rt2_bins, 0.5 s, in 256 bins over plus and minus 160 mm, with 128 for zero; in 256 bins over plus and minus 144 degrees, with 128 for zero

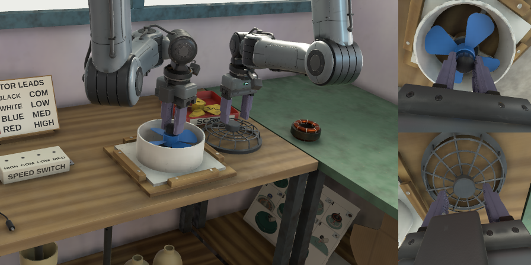R 246 -277 76, 0 0 -100, 0 -100 0, 62. L 200 -38 105, 0 0 -100, -96 -29 0, 30. Base. Camera -850 676 696, 72 -55 -43, -56 -82 11

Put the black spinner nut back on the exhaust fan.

0 128 128 128 128 128 128 88 128 128 128 128 128 128 144 128 128 128
